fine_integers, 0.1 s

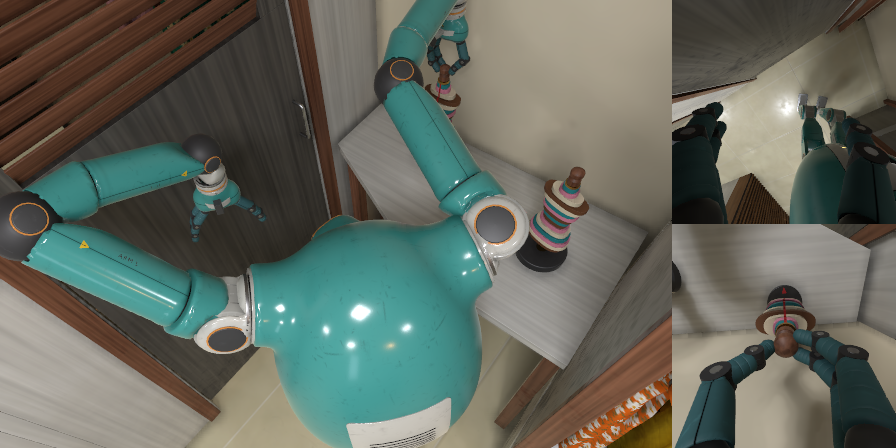R 549 -346 322, 0 -1 -100, 81 58 0, 18, tips 0 -18 145, 12 18 146, -12 17 146. L 266 245 277, 6 8 -100, 6 -100 -8, 126, tips 0 75 145, 12 -74 147, -12 -74 147. Base. Camera -373 57 1113, 56 -4 -82, -22 -97 -10
54928,-34636,32208,14386,27889,-75,1802,0,-1754,14464,1152,1797,14570,-1151,1719,14624,26646,24531,27681,-30589,-912,-911,12610,0,7514,14544,1151,-7407,14654,-1152,-7407,14654,0,0,0

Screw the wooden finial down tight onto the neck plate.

54923,-34525,32163,20621,23612,39,299,0,-639,14055,1151,1020,14294,-1152,846,14332,26650,24540,27681,-30590,-910,-915,12610,0,7516,14544,1152,-7410,14652,-1151,-7410,14652,21,16,2
